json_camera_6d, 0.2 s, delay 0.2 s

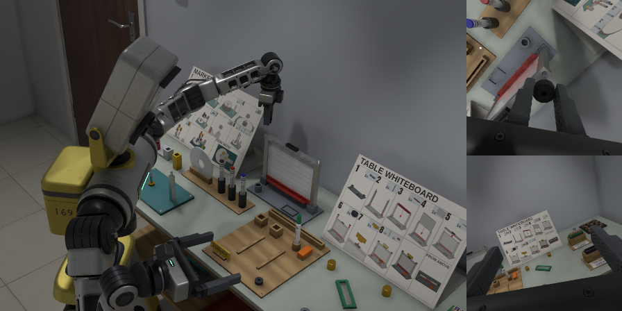R -25 202 1200, 88 -18 44, 46 57 -68, 110. L 119 -124 2083, -3 83 55, 31 -52 80, 25. Base. Camera 1310, 2 -83 -55
{"right": {"position": [-0.025, 0.202, 1.200], "rotation": [0.128, -0.798, -0.588, 0.457, 0.574, -0.679], "gripper": 0.110}, "left": {"position": [0.119, -0.124, 2.083], "rotation": [-0.952, -0.190, 0.242, 0.306, -0.517, 0.799], "gripper": 0.025}, "base": [0.000, 0.000, 0.000]}

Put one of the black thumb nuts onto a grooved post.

{"right": {"position": [-0.025, 0.202, 1.200], "rotation": [0.128, -0.798, -0.588, 0.457, 0.574, -0.679], "gripper": 0.110}, "left": {"position": [0.119, -0.103, 2.098], "rotation": [-0.952, -0.185, 0.245, 0.306, -0.523, 0.795], "gripper": 0.020}, "base": [0.000, 0.000, 0.000]}
